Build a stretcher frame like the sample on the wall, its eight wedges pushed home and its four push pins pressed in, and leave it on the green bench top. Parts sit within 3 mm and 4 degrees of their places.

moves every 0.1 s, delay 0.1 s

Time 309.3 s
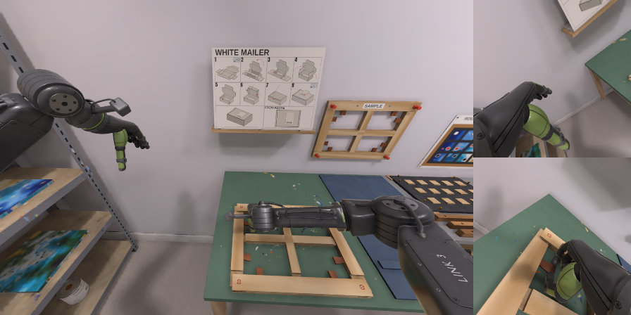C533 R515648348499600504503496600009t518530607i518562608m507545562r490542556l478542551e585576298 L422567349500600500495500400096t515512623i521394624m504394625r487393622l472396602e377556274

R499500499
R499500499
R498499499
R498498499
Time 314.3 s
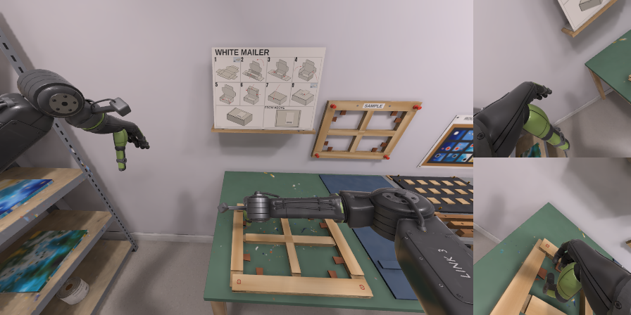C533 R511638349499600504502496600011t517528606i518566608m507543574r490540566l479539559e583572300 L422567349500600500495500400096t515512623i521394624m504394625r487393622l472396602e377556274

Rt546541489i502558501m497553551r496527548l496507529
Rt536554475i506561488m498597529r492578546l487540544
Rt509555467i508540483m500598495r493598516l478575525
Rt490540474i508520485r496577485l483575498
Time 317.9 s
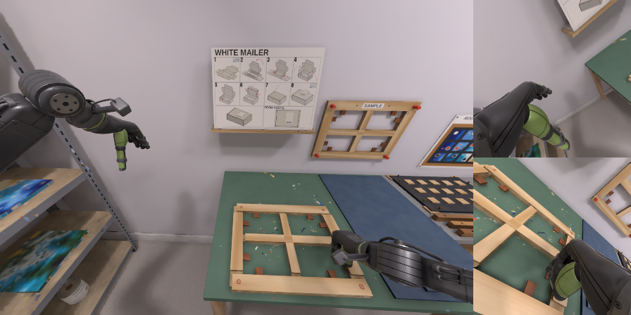C533 R580640313500600502505498600000t521544580i518548625m506544574r490540567l478539560e632564239 L422567350500600500495500400096t515512623i521394624m504394625r487393622l472396602e377556275

hold
hold
R500499500
hold
hold
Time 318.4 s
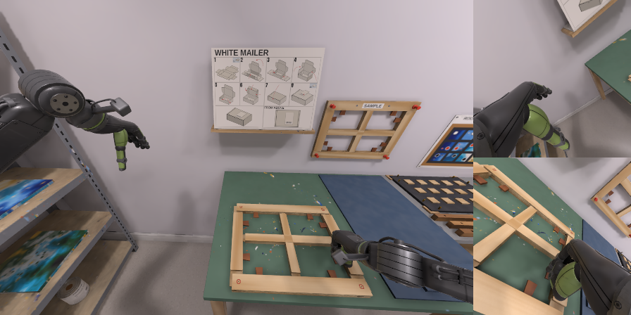C533 R580640313500600502505498600000t521544580i518548625m506544574r490540567l478539560e632564240 L422567350500600500495500400096t515512623i521394624m504394625r487393622l472396602e377556275

hold
R499506499499500499500
R499512499
R500514500499501500500
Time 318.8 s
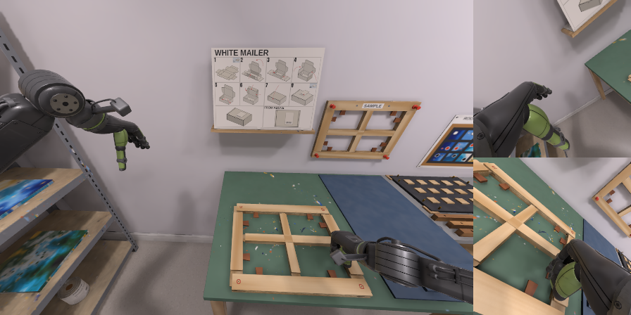C533 R580642313501600501505499600000t521544580i518548625m506544574r490540567l478539560e632565241 L422567350500600500495500400096t515512623i521394624m504394625r487393622l472396602e377556275

R501511500
R502505499
R504499499
R505497499
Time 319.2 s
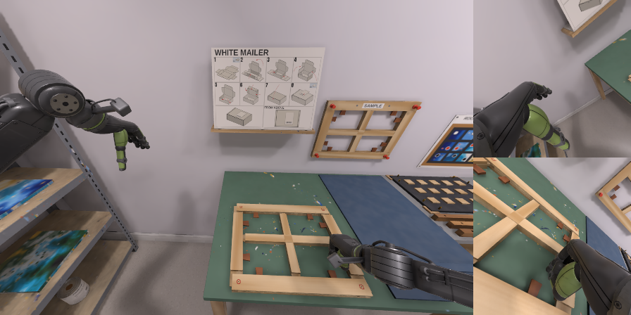C533 R580646313501600500506500600000t521544580i518548625m506544574r490540567l478539560e631566243 L422567350500600500495500400096t515512623i521394624m504394625r487393622l472396602e377556275

R504497499
hold
R500498500
R499494500
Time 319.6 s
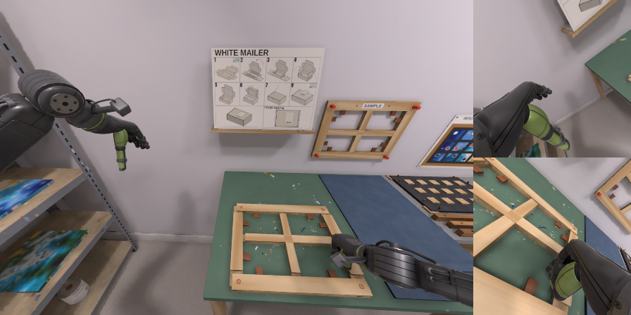C533 R582645313501600500506500600000t521544580i518548625m506544574r490540567l478539560e632566241 L422567350500600500495500400096t515512623i521394624m504394625r487393622l472396602e377556275

R498489499
R498486498
R499486498
R499491499
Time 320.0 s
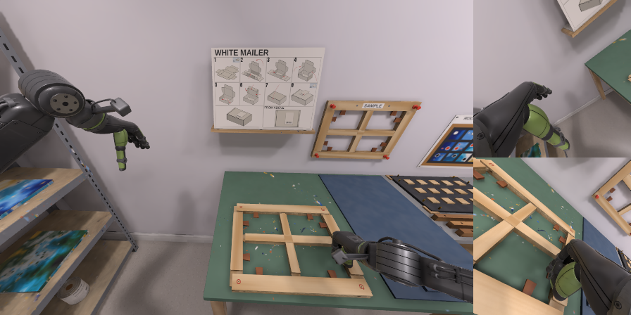C533 R581641313501600500506500600000t521544580i518548625m506544574r490540567l478539560e632565240 L422567350500600500495500400096t515512623i521394624m504394625r487393622l472396602e377556275

R500496500
hold
hold
hold
R500496499
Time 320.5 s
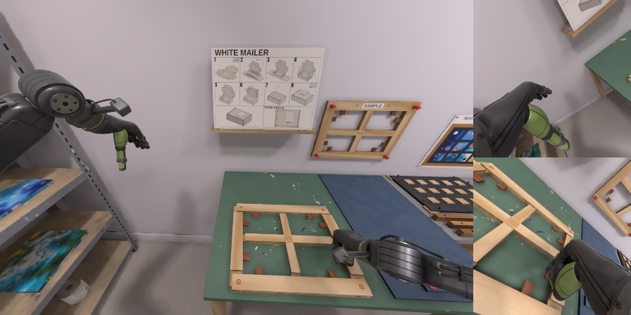C533 R581640314501600500506500600000t521544580i518548625m506544574r490540567l478539560e632564239 L422567350500600500495500400096t515512623i521394624m504394625r487393622l472396602e377556275

R500493499
hold
hold
hold
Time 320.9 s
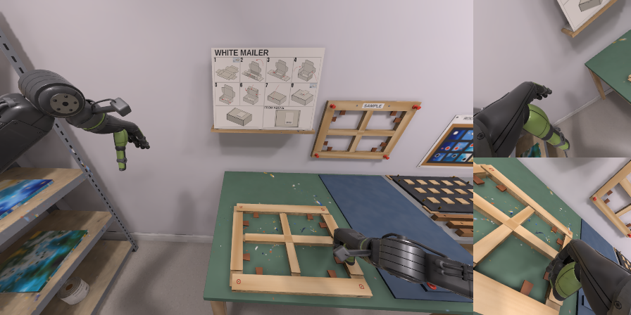C533 R581638314501600500506500600000t521544580i518548625m506544574r490540567l478539560e632564239 L422567350500600500495500400096t515512623i521394624m504394625r487393622l472396602e377556275

hold
hold
R499499499
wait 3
Rt500500502i499503501
Rt499498518i499517504m499501511
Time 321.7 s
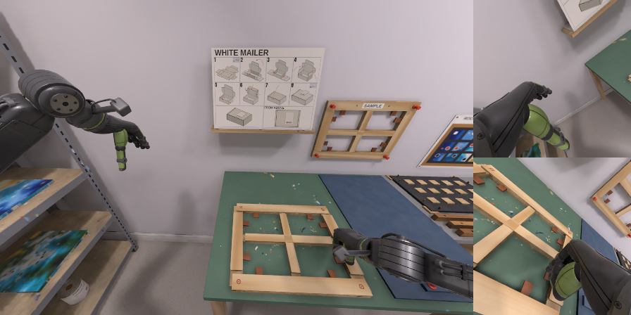C533 R581638314501600500506500600000t521544580i518548625m506544574r490540567l478539560e632564239 L422567350500600500495500400096t515512623i521394624m504394625r487393622l472396602e377556275

Rt497481538i501534504m498514534
Rt495458541i503543501m499544548l501500500
Rt495448525i505537498m501558538
Ri506529495m502547517
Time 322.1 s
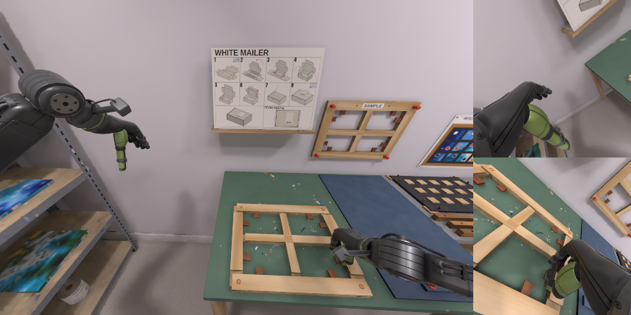C533 R581638314501600500506500600024t518528617i518577629m504557609r490540567l478539560e632564239 L422567350500600500495500400096t515512623i521394624m504394625r487393622l472396602e377556275

Rt499480497m502525501
Rt500493498
Rm500504499
hold
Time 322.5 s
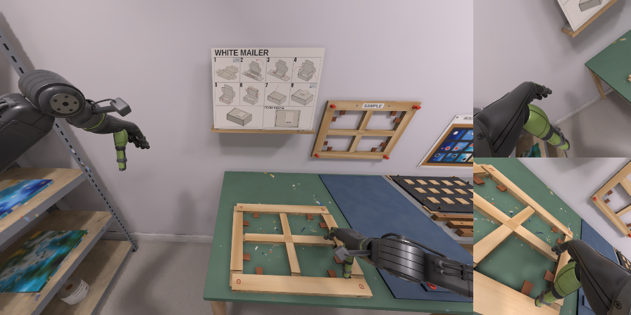C533 R581638314501600500506500600096t515489623i524605624m506605625r490540567l478539560e632564239 L422567350500600500495500400096t515512623i521394624m504394625r487393622l472396602e377556275

hold
R500490499t500512501i500493501m500492500
R503483498t500517501i500488501m500488500
R515483495t500515501i500487501m500488500
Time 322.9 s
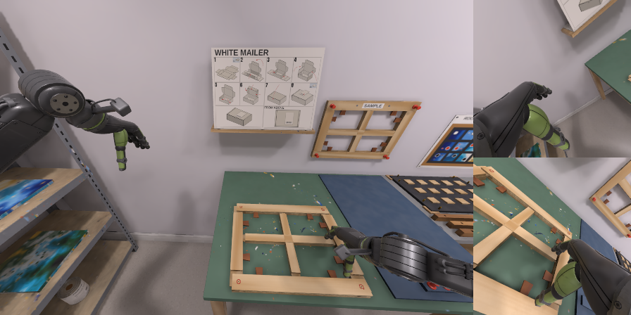C533 R581636313501600500506500600092t515494624i524601625m506602625r490540567l478539560e632564238 L422567350500600500495500400096t515512623i521394624m504394625r487393622l472396602e377556275

R527489491t500512500i500489500m500488500
R536494488t500514500i500489500m500488500
R540497487500499500500t500513500i500489500m500488500
R541498487t500512500i500489500m500488500
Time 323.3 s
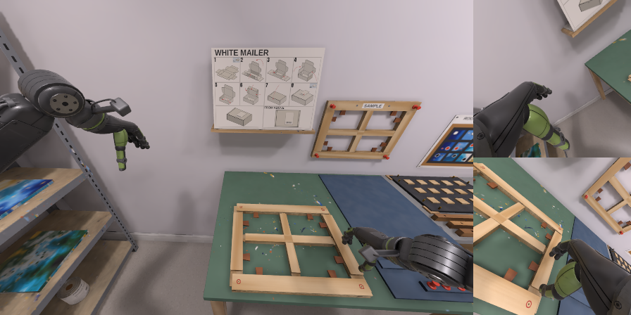C533 R593632310501600500506500600059t515512624i524586626m506586625r490540567l478539560e633563226 L422567350500600500495500400096t515512623i521394624m504394625r487393622l472396602e377556275

R541499487t500510500i500489500m500488500e495501465
R540499487t500509500i500488500m500488500e494503469
R539499488t500498500i500498500m500498500
R537499488t500504499i500497499m500497499r500501499l500500499
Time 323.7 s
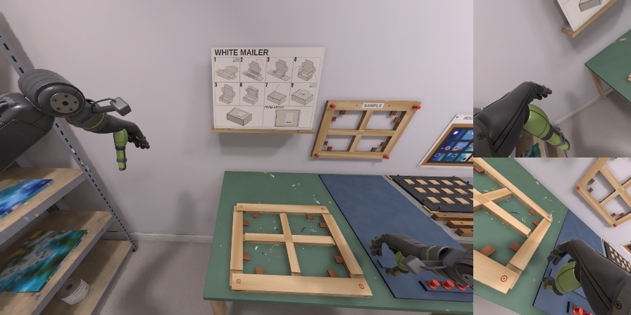C533 R611631304500600500505500600032t515524624i524572626m506572625r490540567l478539560e631563211 L422567350500600500495500400096t515512623i521394624m504394625r487393622l472396602e377556275

R535500488t500503500i500495500m500495500l501500500
R533499489t500504500i500495500m500495500
R531498490t500502500i500496500m500496500
R530499490500499500500t500504499i500498499
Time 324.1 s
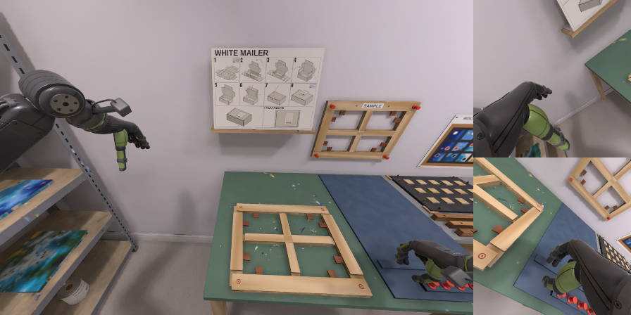C533 R626632299500600500506500600026t515526624i524568626m506568625r490541566l479539559e629562203 L422567350500600500495500400096t515512623i521394624m504394625r487393622l472396602e377556275

R530499491t500499500i500499500m500501500e497502492
R528500492t500504499i500497499m500498499
R524502492t500508498i499495499m500496499r500500497l500500498
R517506494500500500500t501513497i499494499m500493498l500500497
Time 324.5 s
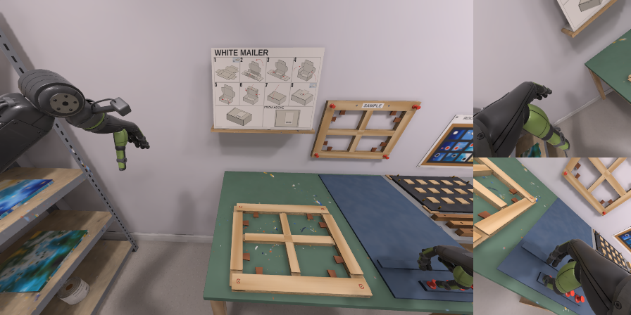C533 R639632296500600500505500600022t515529624i524565625m506566625r490541566l479539559e628562200 L422567350500600500495500400096t515512623i521394624m504394625r487393622l472396602e377556275

R510508496i499495499r500500497l501500497
R504506498t499493502i501504501m500503501r500500502l500500502
Rt499489503m500505502r500500502l500500502
Rr500500502
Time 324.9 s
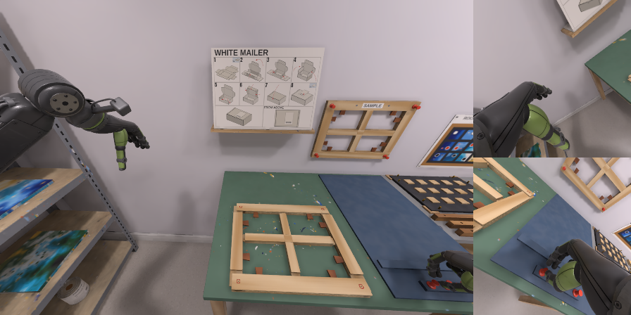C533 R643635294500600500505500600013t515534623i523563624m506563624r490540564l479539558e628562200 L422567350500600500495500400096t515512623i521394624m504394625r487393622l472396602e377556275

Rr500500501l500500501
Rr500500501
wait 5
R498498501
hold
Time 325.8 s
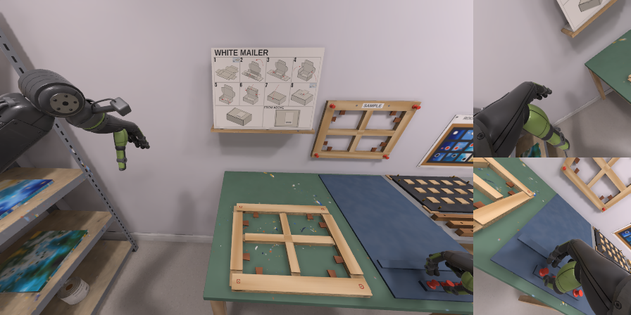C533 R643635294500600500505500600023t515527624i524566625m506566625r490540566l479539559e628562201 L422567350500600500495500400096t515512623i521394624m504394625r487393622l472396602e377556275

R499499500
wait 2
R499505499
R499511499501501500500
R500513499
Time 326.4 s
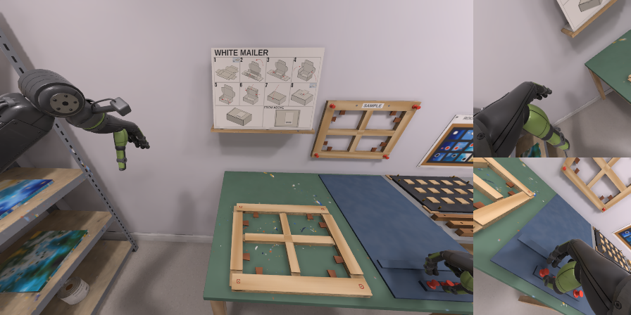C533 R643636294500600500505500600023t515527624i524566625m506566625r490540566l479539559e628562201 L422567350500600500495500400096t515512623i521394624m504394625r487393622l472396602e377556275

R500511499
R499506499
hold
hold
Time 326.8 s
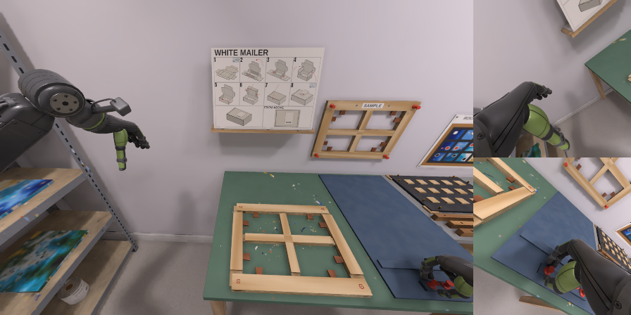C533 R643641294500600501506499600023t515527624i524566625m506566625r490540566l479539559e629562202 L422567350500600500495500400096t515512623i521394624m504394625r487393622l472396602e377556275

R500499500
hold
Rt500505500i500496500m500495500
hold
Rt500505500i500496500m500495500
Rt500505500i500496500m500495500
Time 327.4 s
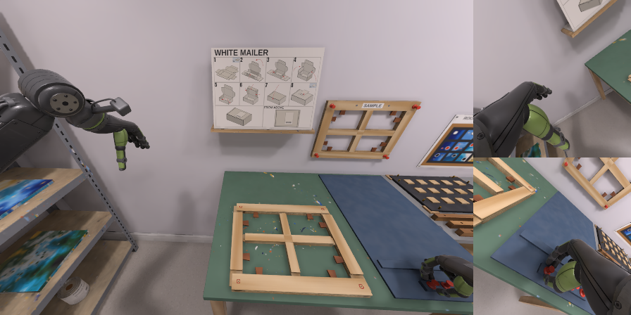C533 R643641294500600501506499600017t515531624i524563625m506562625r490540566l479539559e629562202 L422567350500600500495500400096t515512623i521394624m504394625r487393622l472396602e377556275

Rt500504500i500496500m500495500
Rt500504500i500495500m500495500
Rt500505500i500495500m500495500
Rt500505500i500495500m500495500
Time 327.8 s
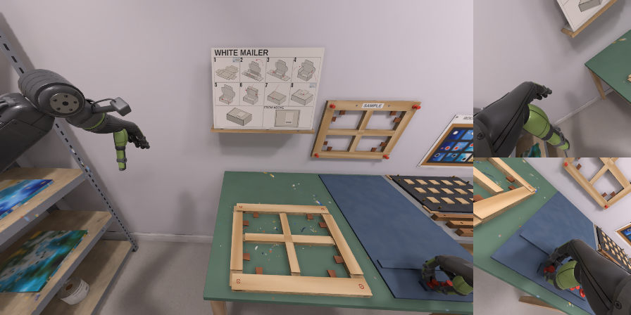C533 R643641294500600501506499600007t515536624i524558625m506557625r490540566l479539559e629562202 L422567350500600500495500400096t515512623i521394624m504394625r487393622l472396602e377556275

Rt500500499i500495500m500494500
R499500499t500502499m500498499
Rt500509497i499498499m500496497
Rt501516495i498497498m499495496r500500497l501500498
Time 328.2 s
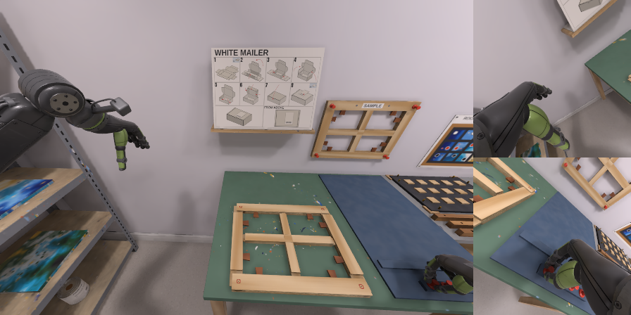C533 R643640294500600502506498600004t515535625i524554626m507555627r490540566l479539559e629562202 L422567350500600500495500400096t515512623i521394624m504394625r487393622l472396602e377556275

Rt502518494i498495497m499492496
Rr500500497l501501497
Rt502515495r500500497l501500497
Rr500500497
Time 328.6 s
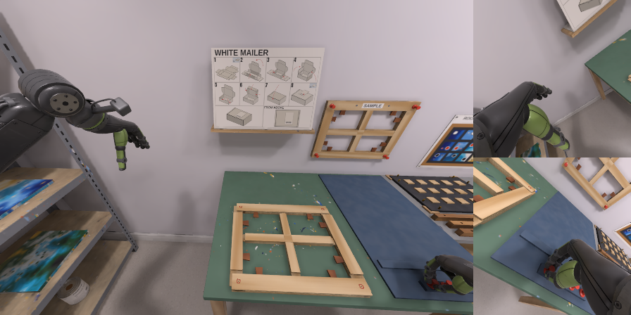C533 R643640294500600501506499600001t515538624i524554625m506555625r490540563l479539557e629562202 L422567350500600500495500400096t515512623i521394624m504394625r487393622l472396602e377556275

Rr500500497l500500498
hold
Rr500501497l500500498
hold
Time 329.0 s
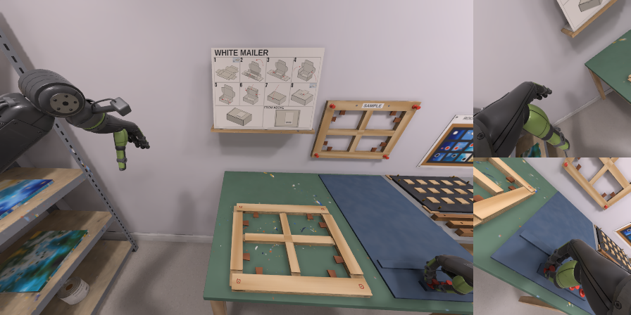C533 R643640294500600501506499600001t515539624i524554625m506555626r490540560l479539554e629562202 L422567350500600500495500400096t515512623i521394624m504394625r487393622l472396602e377556275

Rt501514495r500501497l500501498
R499498500
R499491500
R498483500r499501499l500501499
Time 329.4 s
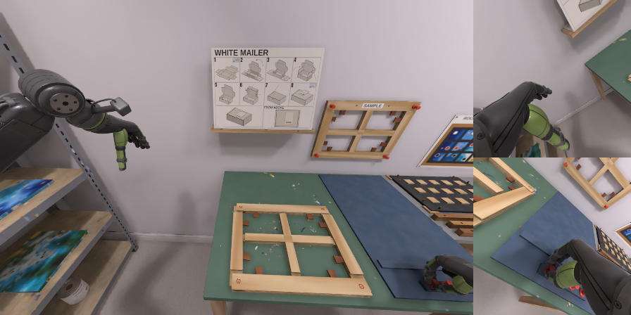C533 R643640294500600501506499600001t515539624i524554625m506555626r490541557l479540552e629562202 L422567350500600500495500400096t515512623i521394624m504394625r487393622l472396602e377556275

R493479503
R487480506
R480486510e500500501
R475492513500500499500e503501506
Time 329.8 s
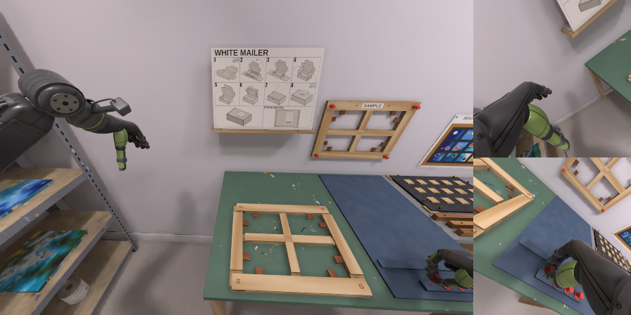C533 R640633296500600501506499600001t515539624i524554625m506555626r490542556l478541551e628561201 L422567350500600500495500400096t515512623i521394624m504394625r487393622l472396602e377556275

R471496515501500499500e504501510
R468498516e504501513 Le500500501
R467499517e505502516
R466499518
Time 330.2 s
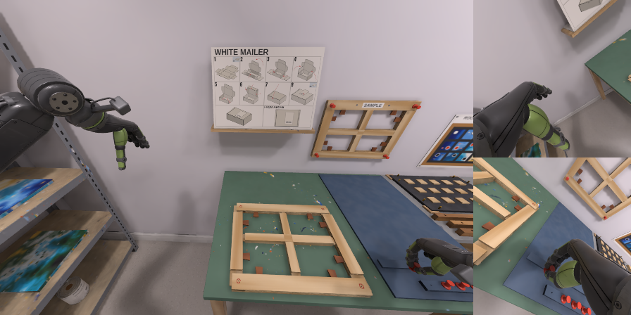C533 R628631302501600502506498600001t515539624i524554625m506555626r490542556l478541551e629562204 L422567350500600500495500400096t515512623i521394624m504394625r487393622l472396602e377556276

R465500517501500499500
R463499519
R460499519
R459499520501500500500
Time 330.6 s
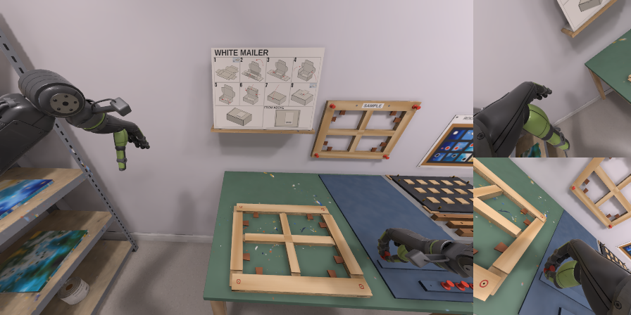C533 R613631310502600503505497600001t515539624i524554625m506555626r490542556l478541551e632562214 L422567350500600500495500400096t515512623i521394624m504394625r487393622l472396602e377557276

R458499522
R456499522501500499500
R456499522
R455499522501500499500e494499551
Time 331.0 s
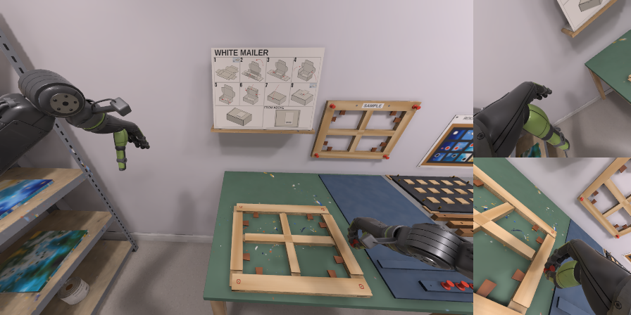C533 R595631320503600504505496600001t515539624i524554625m506555626r490542556l478541551e633563232 L422567350500600500495500400096t515512623i521394624m504394625r487393622l472396602e377557275

R455499522
R456498523502500500500
R456499522
R456500522501500499500
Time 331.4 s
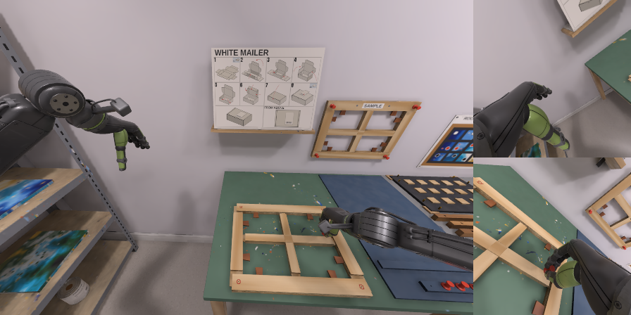C533 R575631330504600505505494600001t515539624i524554625m506555626r490542556l478541551e628563254 L422567350500600500495500400096t515512623i521394624m504394625r487393622l472396602e377557275

R455499522e473501549
R455499522501500499500e470500546
R456499522e467503542
R455499522501500500500e464505539
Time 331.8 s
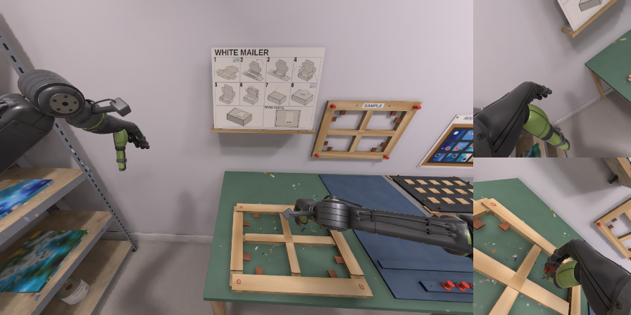C533 R556631341505600506505493600001t515539624i524554625m506555626r490542556l478541551e617564275 L422567350500600500495500400096t515512623i521394624m504394625r487393622l472396602e377557275

R456499522501500500500e461504536
R456499522501500499500e461504532
R456499522502500499500e459504529
R456500522e457503526
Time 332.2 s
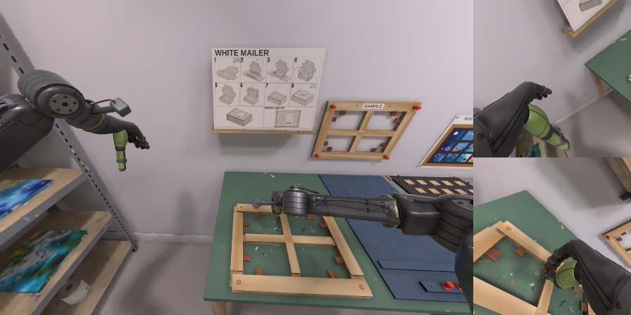C533 R537631351506600507505492600001t515539624i524554625m506555626r490542556l478541551e600566291 L422567350500600500495500400096t515512623i521394624m504394625r487393622l472396602e377557275

R457499522
R458499521501500500500
R461500520501500499500
R466502517
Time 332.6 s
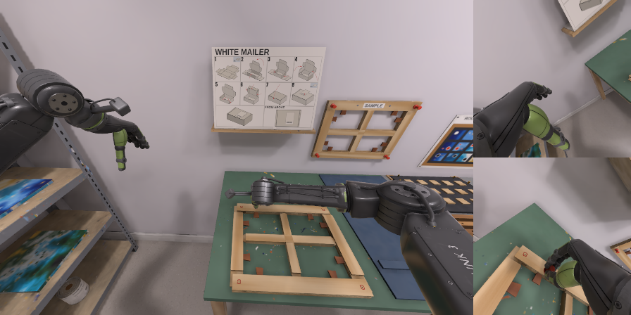C533 R518631361507599508505491599001t515539624i524554625m506555626r490542556l478541551e582568301 L422567349500600500495500400096t515512623i521394624m504394625r487393622l472396602e378556275

R479508510
R492513504e489507501
R500509500e496503500
hold
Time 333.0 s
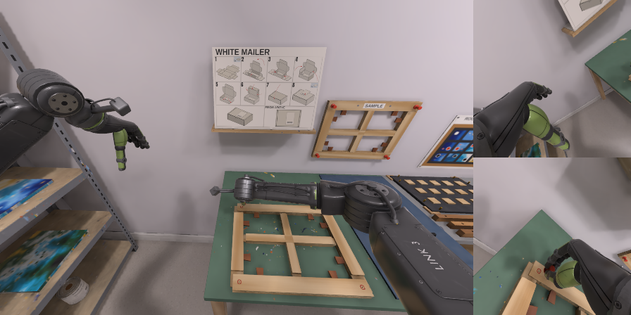C533 R508635367508599509505491599001t515539624i524554625m506555626r490542556l478541551e570571304 L423567349500600500495500400096t515512623i521394624m504394625r487393622l472396602e378556275

R501499499501500500500
hold
hold
R501499499
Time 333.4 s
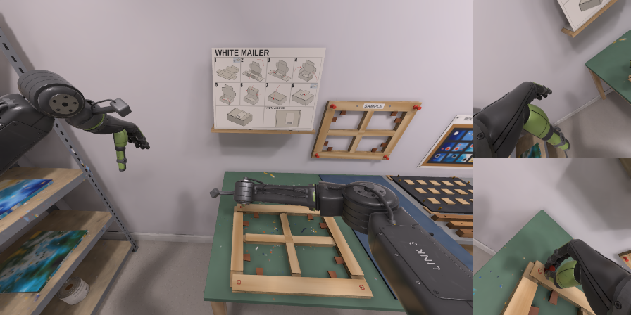C533 R508636367508599510505490599001t515539624i524554625m506555626r490542556l478541551e570571304 L423567349500600500495500400096t515512623i521394624m504394625r487393622l472396602e378557275

hold
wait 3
R503499498
hold
hold
